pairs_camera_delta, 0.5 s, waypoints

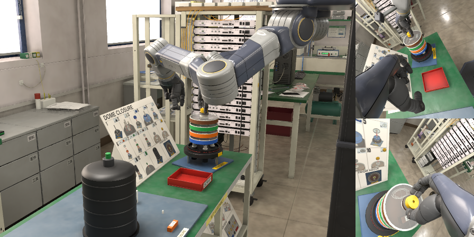R 112 -42 1631, -1 97 25, -16 -25 96, 34, tips 15 22 124, 24 71 125, 6 71 125, -10 40 66, -22 39 59. L 9 -32 1321, 14 97 21, -22 24 -95, 29, tips 16 -16 107, 16 -78 107, 6 -44 74, -10 -40 66, -22 -39 60. Base. Camera 611, 0 -97 -25

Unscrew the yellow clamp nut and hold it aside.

R: position x=+0 y=+1 z=+1 rotation rx=+0.0 ry=-0.2 rz=-0.3 grip=-9 thumb thumb_x=+0 thumb_y=+3 thumb_z=+0 index index_x=+0 index_y=-8 index_z=+0 middle middle_x=+1 middle_y=-5 middle_z=+0 ring ring_x=+0 ring_y=+0 ring_z=+0 little little_x=+1 little_y=+0 little_z=-1 | L: position x=+0 y=+0 z=+0 rotation rx=-0.1 ry=-0.2 rz=+0.0 grip=+1 thumb thumb_x=+0 thumb_y=+0 thumb_z=+0 index index_x=+0 index_y=+0 index_z=+0 middle middle_x=+0 middle_y=+0 middle_z=+0 ring ring_x=+0 ring_y=+0 ring_z=+0 little little_x=+0 little_y=+0 little_z=+0 | base forward=+0 left=+0 turn_left=+0.0
